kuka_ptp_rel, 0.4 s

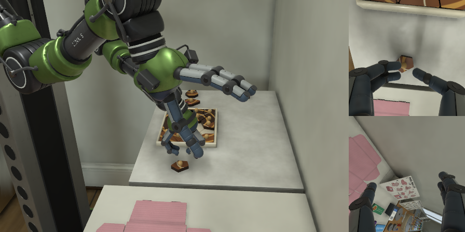R joints 1 34 92 0 -108 -1, 775 -234 416, 85 -1 -53, 53 0 85, 126, tips 0 -75 146, 12 74 147, -12 74 147. L joints -22 -4 89 -33 -63 -120, 464 117 49, -3 -1 -100, 88 47 -3, 20, tips 0 19 130, 12 -19 130, -12 -18 131. Torso joints 795. Base. Camera 1006 -660 687, -52 71 -47, 82 57 -4

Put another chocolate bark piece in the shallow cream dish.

L: PTP_REL {A1 -0.23, A2 0.12, A3 -1.01, A4 0.80, A5 1.98, A6 -1.60}
